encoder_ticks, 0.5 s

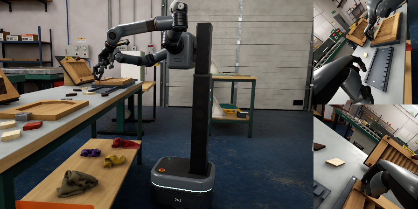R joints 65 5 -63 74 24 -74 68, 620 186 918, 7 8 -99, 98 19 8, 3, tips 15 37 123, 24 58 125, 6 53 123, -14 43 56. L joints 91 136 -100 123 123 -50 -36, 398 477 996, 0 0 -100, -87 50 0, 26, tips 17 -17 108, 27 -75 109, 6 -43 74, -13 -41 66. Torso joints 618. Base. Camera -316 1897 1051, 27 -95 -17, -96 -28 2
2793,2110,1336,2892,2324,1206,2822,3,15,37,123,24,58,125,6,53,123,-14,43,56,3081,3591,916,3452,3448,1484,1636,26,17,-17,108,27,-75,109,6,-43,74,-13,-41,66,618,0,0,2048

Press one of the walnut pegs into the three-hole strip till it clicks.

2821,2092,1350,2865,2357,1171,2801,8,16,33,123,25,62,126,6,57,124,-14,43,56,3082,3591,915,3450,3449,1483,1634,26,17,-17,108,27,-75,109,6,-43,74,-13,-41,66,618,0,0,2048
